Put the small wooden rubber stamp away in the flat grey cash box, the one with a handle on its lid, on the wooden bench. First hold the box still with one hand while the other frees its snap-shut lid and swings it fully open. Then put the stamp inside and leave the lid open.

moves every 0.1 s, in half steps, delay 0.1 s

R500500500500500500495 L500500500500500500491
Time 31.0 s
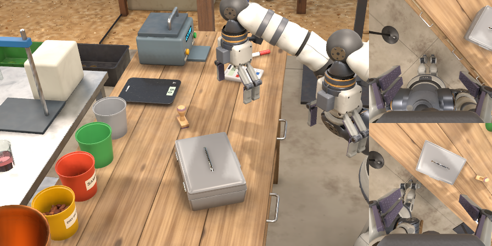C536 R517683530500600500447500584120e573659513 L567683473500600500447500585120e618658443

R490502485498502500500 L494506503501504504500
R474506464496504499486e485504505 L487518508499512508476
R456514438491506497500e471506511 L476530516500520514500
R442518420488508498482e458510515 L467540522501526518476
R434522407486512498500e446520517 L461544525502528522500e487514470
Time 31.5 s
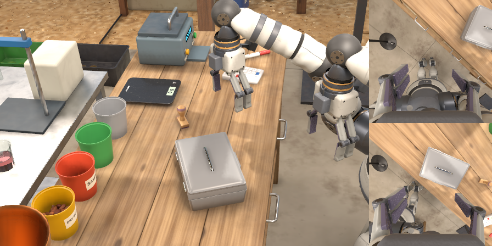C536 R511685521501600496449504586103e570660514 L563687476493600500455497589093e618658442

R434526403484514499486e438528516 L460546527502528522481e478522465
R434530403480514499500 L458546529502530522500e472526466
R434532405477514498489 L456548531502530524481e471526470
R435540409475518498500 L457548533502530524500e473526474
R437552411471520497500 L456550531502530522481
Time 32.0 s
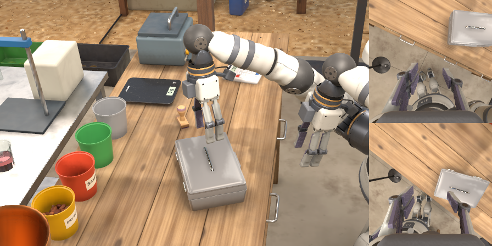C536 R495692497503598482460517590075e553668518 L553700483474597505481490598052e613663434

R447556425467522497500 L456548531502530522500
R463562447467524495497 L456550531502530522485
R484556474467526495500 L458550531502530524500
R500542500469528497497 L460550529502530524500
R518530523469528497500 L462550528502530522500
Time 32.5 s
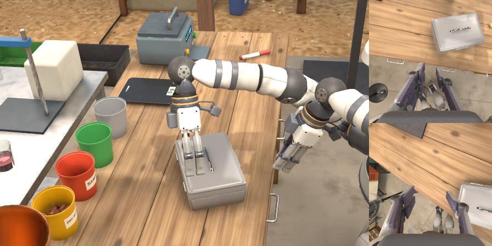C536 R486707484501590456480543588070e548673515 L541712491458590514509489599026e608668431

R531526544469526495497 L464550526502530522500e477532482
R542528558469526495500 L465550524502530522500e476534480
R550532569471526495500e549464514 L467548522502528522500e478534479
R558530580472524492500e537476506 L471546519502528524500
R563532589472524492495e517492495 L476548516502530524500
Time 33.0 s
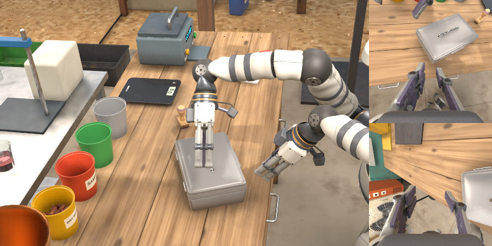C536 R495714497491574433502567574066e563662517 L533725497447581527536493593026e602676427

R563530589472524492500e502498502 L482540513501528520500
R565530589472522492500e490500514 L487534508501524518500
R563532591472522492500e477498534 L493528505500518514500
R564532593470522493500e465500546 L496520503502512510500
R561530587470522493500e462498565 L498508502501506506500
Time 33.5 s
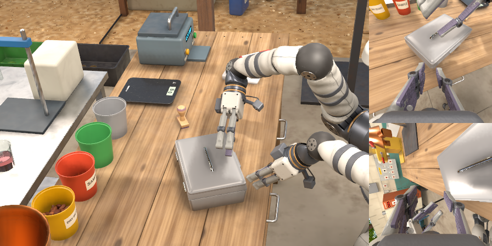C536 R511721520478555419519583552061e564660520 L529734500442572539556499583026e599683422

R558534582470522491500e463498585
R550532573470524491500e469500598
R543532562470524491500e469508598
R530528546472522492500e471514586
R519522529477518494500e474518567
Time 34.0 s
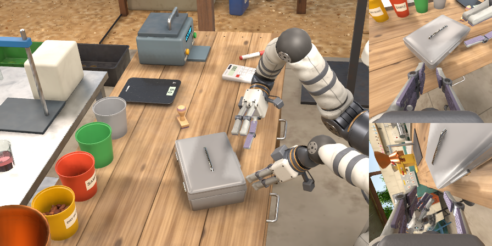C536 R524729539462533414533592521061e556660542 L529734500442570541557500582026e599684421

R509518517483512495500 L500502498
R503514508489508496500
R500508502493506497500
hold
hold
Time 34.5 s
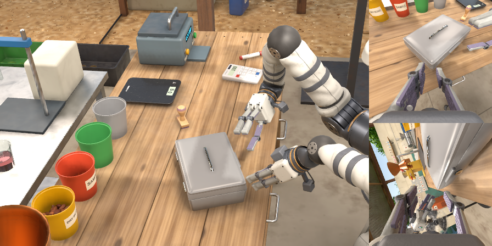C536 R525733542455524414537593506061e551663553 L529735500442570541557500582026e599684421

R500514502 L496522503
R498530502e469526509 L495546505
R494542501e454540505 L487566510
R490546500500500500491e457542511 L482568511
R484544499e468536517 L478560514
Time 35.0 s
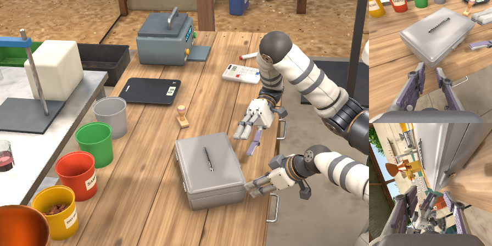C536 R525739542455524414537593506061e546667555 L527744501442571540557500582026e596687422

R478540500500500500486 L480542515
R473526498 L484524513
R475512496 L489516508
R481500495
R488498498
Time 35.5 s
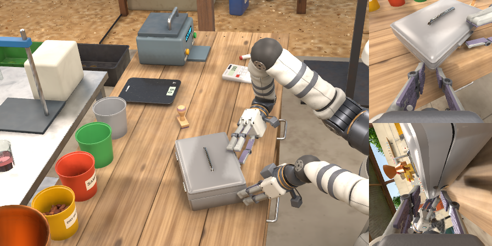C536 R519746541455523414537593506047e541674558 L523752504442570541557500582026e591692426

hold
hold
R498500500500500500475
hold
hold
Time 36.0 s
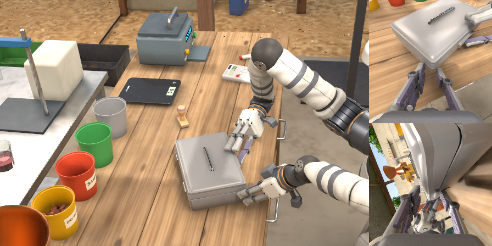C536 R518746541455524414537593506048e541673557 L523753504442570541557500582026e591693426

hold
hold
hold
R498500498 L498502502
R499500494 L493504509
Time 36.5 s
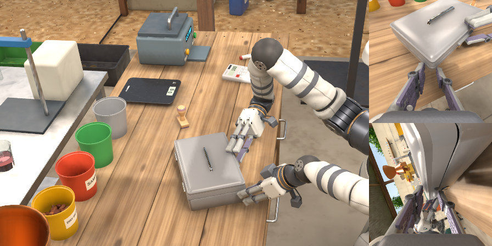C536 R518746541455524414537593507034e541673557 L523753504442570540557500582026e591693426

R500500488 L490508516
R502494486499500494500 L491510518
R502488486498498488500 L495514519
R500480488497496484500 L499516518
R498476488497496484500 L503516516
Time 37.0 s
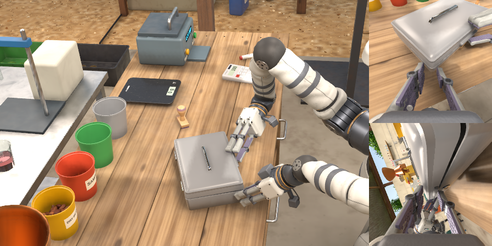C536 R518744540454527416539592508033e542672555 L521754505440570539555501584028e590693428

R497480492 L502514514
R497482494 L502512512
R496484499 L504510510
R494486501498498498510 L503508508
R494490501498500498506 L503506508500506498503
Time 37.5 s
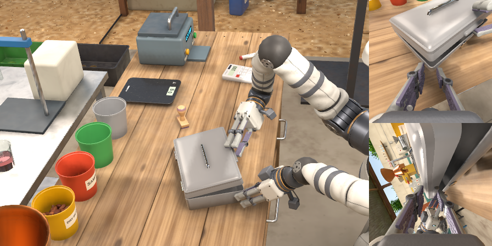C536 R517740540457530415544589509032e545668550 L521755505440570539556501583027e590694428

R494492501
L501502506500504498503
hold
hold
R500500500 L500502502
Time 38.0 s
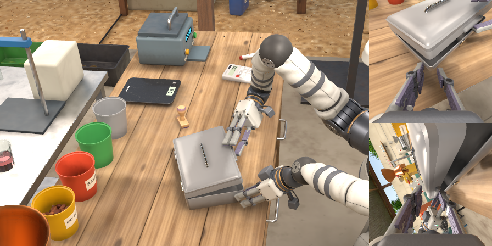C536 R516738541457529415545589508039e546667550 L522755505442571540557501582030e590694428

hold
hold
R490484500500502498500e505494483 L501502504
R480466499501504496500e513486467 L499502504
R469450495502506489497e525478451
R461442494503506483495e529476443 L498500502
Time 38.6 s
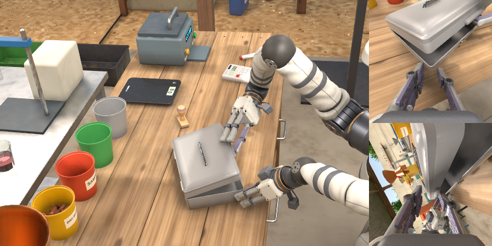C536 R514734541456531416547588508039e547666547 L522756506442571540557500582030e590694428

R452442492509510478500
R442440489513516480500 L498500502
R439446488518524489496 L496500501
R437452488520528497495
R437458488521530503500e527512417 L496500503
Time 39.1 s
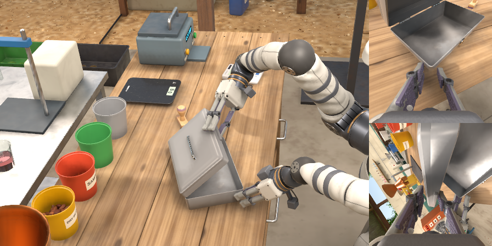C536 R501720538452547426561578510030e555662529 L521756506442571540557500582030e590694429

R437462486521530503497e512532409
R437466486522528500500e507538416
R433470485522528500497e509534432 L496500503
R425476486520526501500e504530449
R419482485516522499500e491530467
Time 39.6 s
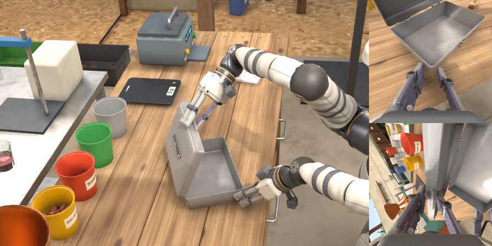C536 R484710534437560451564576510024e560668509 L521756506442571540557500582030e589694429

R419490487512514498500e476526490 L496502503
R425498490506508497500e468522505
R439502496e468516513
R449506498
R461508498 L496500503
